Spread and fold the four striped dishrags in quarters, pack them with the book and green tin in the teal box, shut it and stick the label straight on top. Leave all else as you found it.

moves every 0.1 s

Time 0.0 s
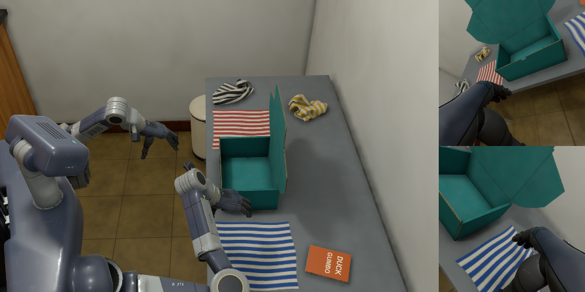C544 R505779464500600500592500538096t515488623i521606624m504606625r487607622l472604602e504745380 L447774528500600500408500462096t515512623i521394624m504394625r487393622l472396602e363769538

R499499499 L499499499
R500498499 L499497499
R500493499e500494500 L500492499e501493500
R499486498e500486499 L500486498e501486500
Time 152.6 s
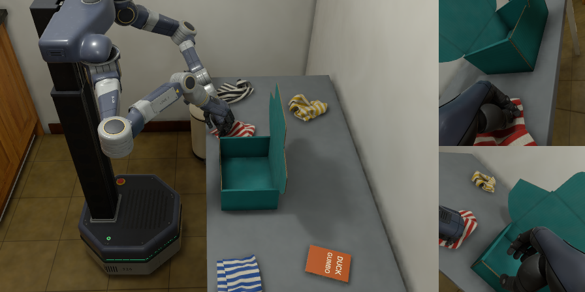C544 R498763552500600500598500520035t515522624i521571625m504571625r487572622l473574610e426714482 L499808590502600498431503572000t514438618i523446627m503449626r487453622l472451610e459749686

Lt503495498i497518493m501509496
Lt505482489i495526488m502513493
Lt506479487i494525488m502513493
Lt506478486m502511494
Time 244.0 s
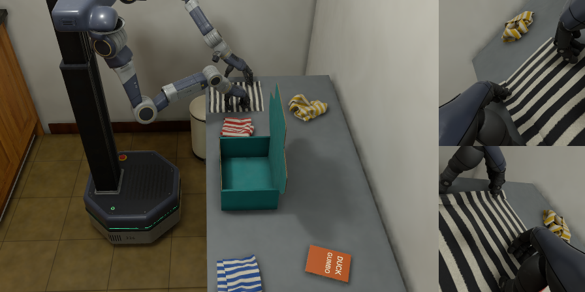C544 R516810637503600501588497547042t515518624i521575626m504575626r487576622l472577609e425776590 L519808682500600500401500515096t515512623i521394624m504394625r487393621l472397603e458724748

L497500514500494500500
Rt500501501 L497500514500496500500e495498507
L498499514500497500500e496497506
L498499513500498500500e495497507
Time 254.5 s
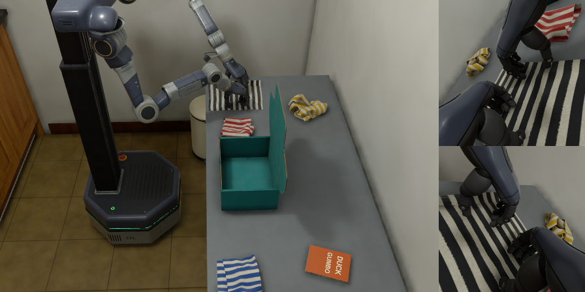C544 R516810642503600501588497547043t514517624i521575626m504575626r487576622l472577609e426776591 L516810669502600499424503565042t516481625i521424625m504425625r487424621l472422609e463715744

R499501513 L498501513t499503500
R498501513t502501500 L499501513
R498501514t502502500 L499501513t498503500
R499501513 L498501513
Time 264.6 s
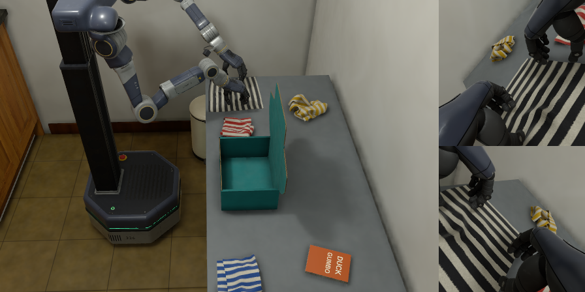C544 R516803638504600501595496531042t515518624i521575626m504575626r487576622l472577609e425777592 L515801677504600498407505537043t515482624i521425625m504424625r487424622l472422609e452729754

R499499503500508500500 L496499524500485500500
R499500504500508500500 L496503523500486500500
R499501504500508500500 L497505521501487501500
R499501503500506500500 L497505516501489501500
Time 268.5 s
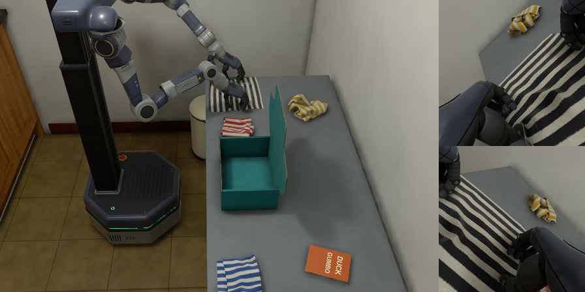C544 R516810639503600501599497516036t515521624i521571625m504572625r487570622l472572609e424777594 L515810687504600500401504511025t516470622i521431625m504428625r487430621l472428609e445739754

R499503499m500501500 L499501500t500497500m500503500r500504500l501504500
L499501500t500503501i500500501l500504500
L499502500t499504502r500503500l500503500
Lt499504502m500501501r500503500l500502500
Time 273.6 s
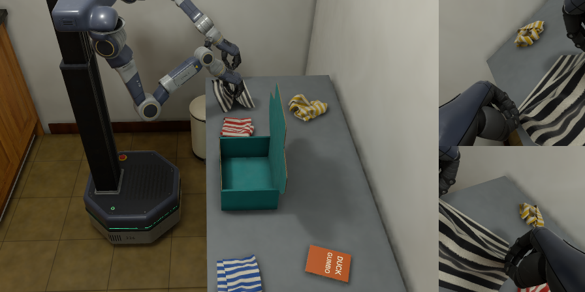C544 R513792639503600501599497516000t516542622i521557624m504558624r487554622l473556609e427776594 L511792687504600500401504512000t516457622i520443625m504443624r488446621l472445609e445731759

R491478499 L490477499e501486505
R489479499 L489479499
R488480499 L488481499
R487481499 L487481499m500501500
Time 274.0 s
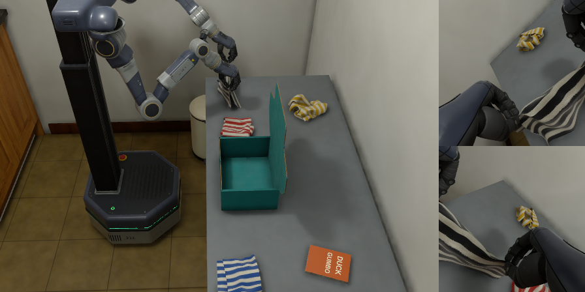C544 R508782639503600501599497516000t516542622i521557624m504558624r487554622l473556609e429775594 L507782687504600500401504512000t516457622i520443625m504443624r488446621l472445609e444726762

R485483499 L485482499
R482484499 L481484499
R479485499 L479485499r500501500
R478488499 L479488499e496492505
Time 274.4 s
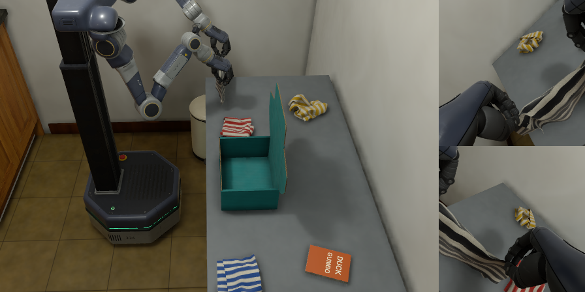C544 R500776639503600501599496516000t516542622i521557624m504558624r487554622l473556609e429776594 L499775687504600500401504512000t516457622i520443625m504443624r488446621l472445609e442723764

R478492499 L478492498500500501500
R478497499 L478497498
R478500499 L478500498
R479502499 L478502499
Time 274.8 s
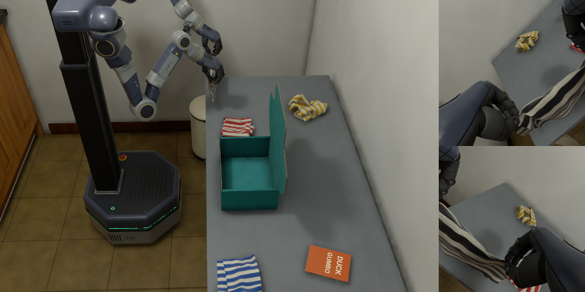C544 R491775638503600501599497516000t516542622i521557624m504558624r487554622l473556609e423778595 L489774687503600499401503512000t516457622i520443625m504443624r488447621l472445609e439723766

R480504499 L480503499
R482505499 L482505499
R485504498 L485505499
R489504498 L489504499e498501501
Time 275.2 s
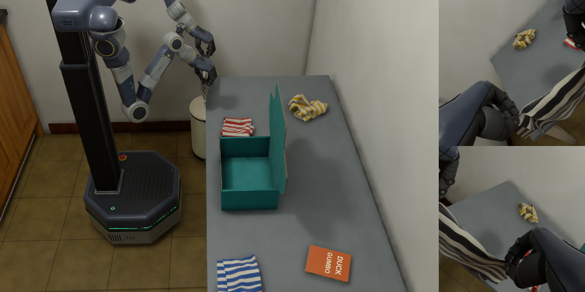C544 R484777638503600501599497516000t516542622i521557624m504558624r487554622l473556609e415780595 L482776687503600499401503512000t516457622i520443625m504443624r488447621l472445609e436725767

R492504499499499501500 L492504499e499500501
R495502500 L495502499
R498500500500500500500
hold
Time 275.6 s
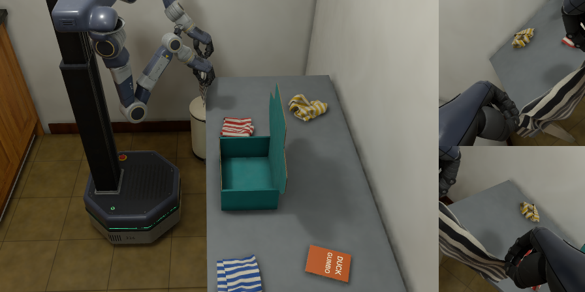C544 R482777638503600500599497517000t516542622i521557624m504558624r487554622l473556609e413780595 L481777687503600499401503512000t516457622i520443625m504443624r488447621l472445609e436725767

hold
hold
hold
hold
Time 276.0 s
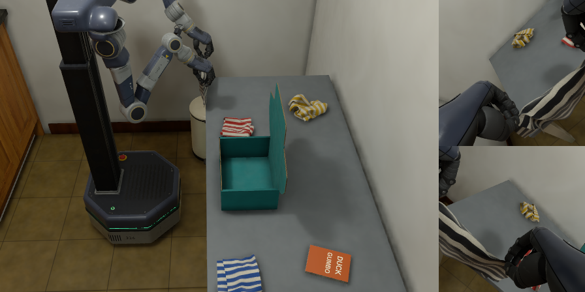C544 R482777638503600500599497516000t516542622i521557624m504558624r487554622l473556609e413780595 L481777686503600499401503512000t516457622i520443625m504443624r488447621l472445609e436725767

hold
hold
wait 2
R497502499 L497502499
R494505499 L495505499
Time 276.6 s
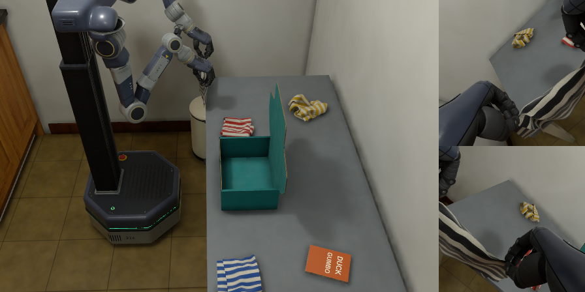C544 R482778638503600500599497516000t516542622i521557624m504558624r487554622l473556609e412780595 L480778686503600500401503512000t516457622i520443625m504443624r488447621l472445609e436726767

R493508499 L494507499
R493509499500500499500 L493509499
R494511499 L494511499
R496512500 L497512499
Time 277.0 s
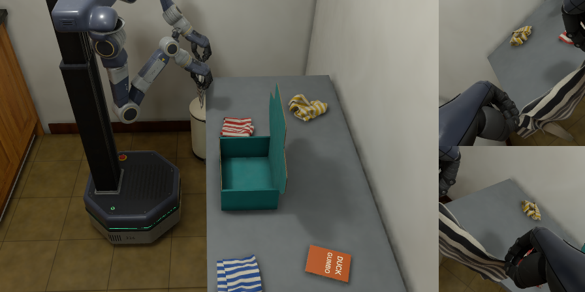C544 R479782638503600500599497516000t516542622i521557624m504558624r487554622l473556609e405781596 L478782686503600499401503512000t516457622i520443625m504443624r488447621l472445609e434728767

R503512500 L502512500
R509512499 L508512500
R514511499 L515510500e505500497
R518509500 L519509500500500499500e507498496
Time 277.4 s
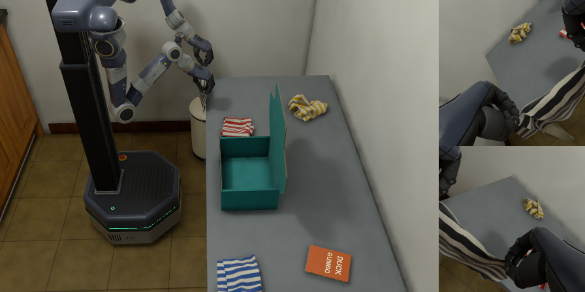C544 R483787638503600500599497517000t516542622i521557624m504558624r487554622l473556609e403781596 L482787686503600500401503512000t516457622i520443625m504443624r488447621l472445609e435730766

R520507500 L519507500
R519506500 L518506500
R518505500 L518504500
R518504500501500499500 L518504500
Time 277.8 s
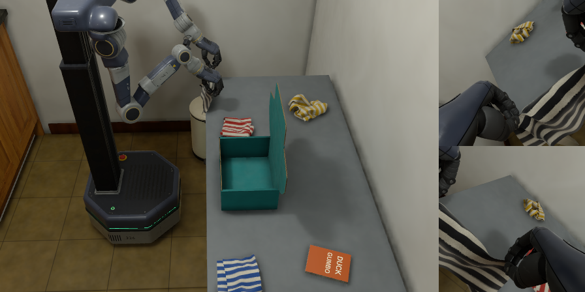C544 R492791638503600500599497516000t516542622i521557624m504558624r487554622l473556609e410780596 L491790687504600499401504512000t516457622i520443625m504443624r488447621l472445609e437730765

R518504500 L519504500
R518504500 L519504500
R518505500e518497495 L518505500e510497495
R518506501e517496495 L518506500
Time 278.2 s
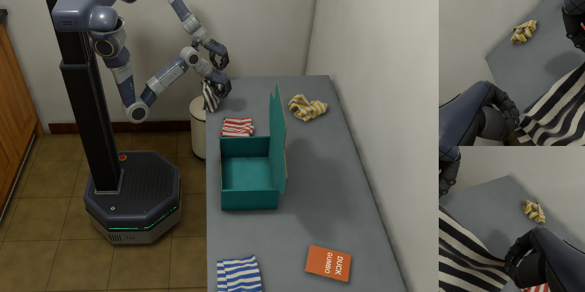C544 R501793639504600501599496517000t516542622i521557624m504558624r487554622l473556609e416779594 L499793687503600499401504512000t516457622i520443625m504443624r488447621l472445609e441730762

R518506500 L517506500
R517507500 L517507500
R516508500 L517508500
R516508500 L517508500
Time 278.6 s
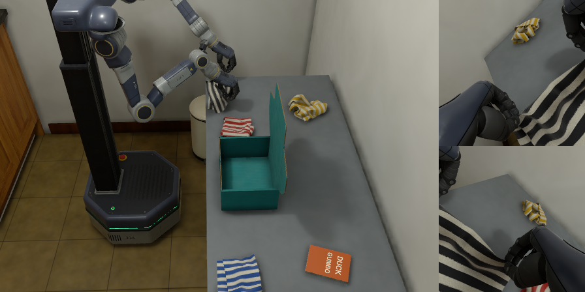C544 R509796639504600501599496516000t516542622i521557624m504558624r487554622l473556609e422778593 L508796687503600500401504512000t516457622i520443625m504443624r488447621l472445609e444731760

R517509500 L516508500
R517509500 L516509500
R516509500 L516509501
R515509500 L515509500e509500492
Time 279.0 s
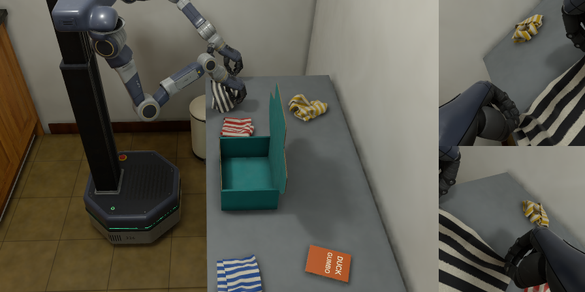C544 R517801639504600501599496516000t516542622i521557624m504558624r487554622l473556609e427776593 L515801687503600500401503512000t516457622i520443625m504443624r488447621l472445609e447732757

R513509500 L514509500
R512508500 L512508500
R510507499 L510507500
R508505499 L508505500
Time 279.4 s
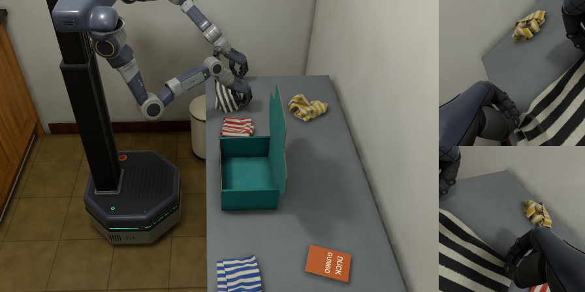C544 R523805639504600501599496516000t516542622i521557624m504558624r487554622l473556609e431775593 L521805687503600500401503512000t516457622i520443625m504443624r488447621l472445609e450733754

R505504500 L505503500
R503503500 L503503500
R501501500
hold
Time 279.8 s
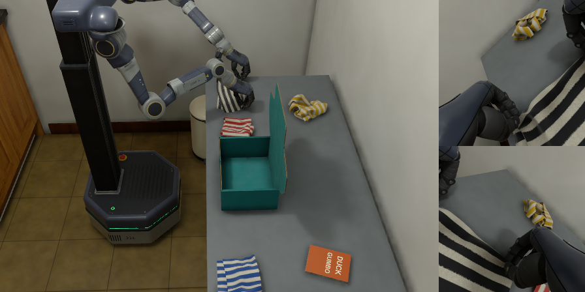C544 R525806639504600501599496516000t516542622i521557624m504558624r487554622l473556609e432774593 L523806687504600500401504512000t516457622i520443625m504443624r488447621l472445609e450733752

L500499499
hold
L499499500
R501499499
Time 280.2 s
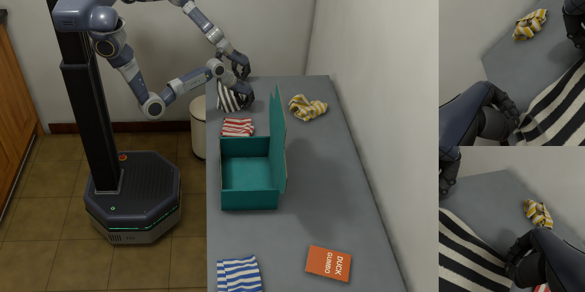C544 R525806639504600501599496516000t516542622i521557624m504558624r487554622l473556609e432774593 L523806687504600499401504512000t516457622i520443625m504443624r488447621l472445609e450733752

R502499500
R502499500t500502499i500497499m500499500r500502500l499502500
R503499500t499494501i500503500m500503500r500507500l499506500
R505499500t499484502i500511501m500510501r500514500l500513500
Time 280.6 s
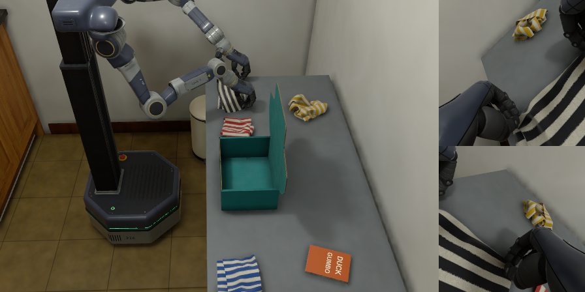C544 R527806639504600501599496516004t515539622i521558624m504559624r487559622l472560609e433774593 L523806687504600500401504512000t516457622i520443625m504443624r488447621l472445609e450733752

R506498500t499488502i500507501m500505501r500508500l500507500
R504497499t500485502i500512501m500510501r500510500l500512500
R502495499t500495501i500504500m500503500r500503500l500504500
R499492498t500492500i500507500m500508500r500508500l500508500
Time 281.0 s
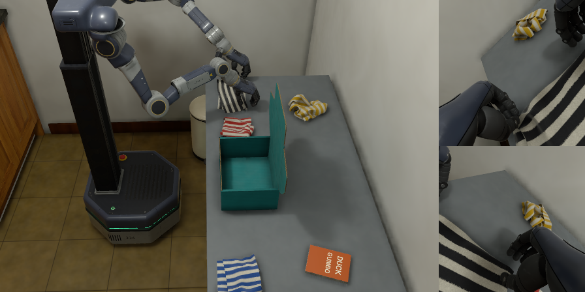C544 R529805639504600501599496516030t515524625i521569625m504569625r487569622l472571610e436773593 L523806687504600500401504512000t516457622i520443625m504443624r488447621l472445609e450733752

R498490498t500498500i500501500m500502500r500502500l500502500
R498489497t500495500i500505500m500505500r500506500l500505500
R498490497500499501500i500503500r500503500
R497492497t500497500i500504500m500504500r500504500l501504500
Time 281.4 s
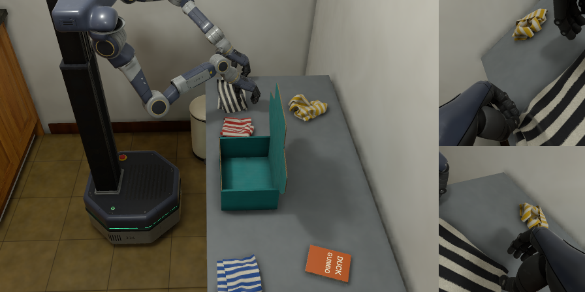C544 R528801638503600501598497517040t515520625i521574625m504574625r487575622l472577610e436772593 L523806687504600500401504512000t516457622i520443625m504443624r488447621l472445609e450733753

R497494497500499500500t500498500m500502500
R495496497
R493497497500499500500
R492498497
